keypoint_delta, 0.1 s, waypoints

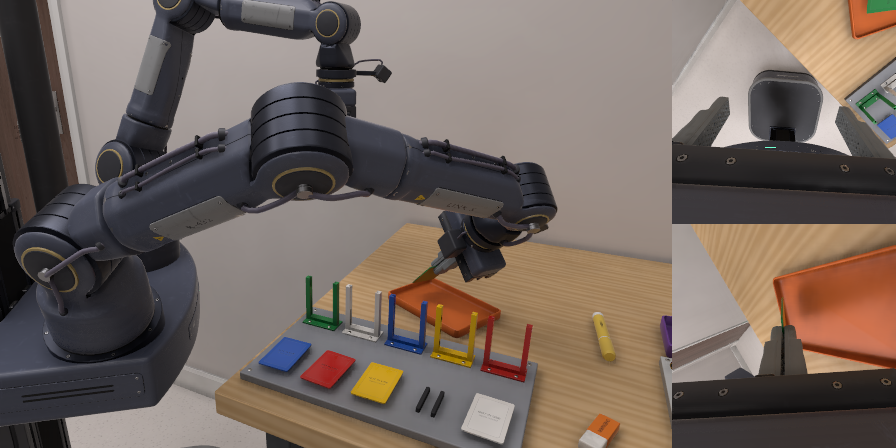R 174 330 748, -29 71 65, 29 71 -65, 1. L 0 177 899, 0 100 0, 21 0 -98, 110. Camera 409, 0 33 95, 100 0 0

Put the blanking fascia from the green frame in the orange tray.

R500520500502504497499498503 L500500500500500499500500499
